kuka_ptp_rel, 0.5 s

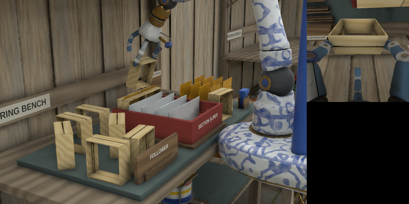R joints 26 9 31 102 -11 39 -48, 592 3 1112, 54 -2 -84, 46 85 27, 105, tips 0 -69 146, 58 34 146, -39 22 147. Torso joints 506. Base. Camera -281 1339 1373, 50 -82 -27, -86 -51 -1

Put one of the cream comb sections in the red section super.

PTP_REL {A1 -0.99, A2 -11.83, A3 1.60, A4 4.99, A5 8.31, A6 12.86, A7 -2.44}
GRIP(90.2)
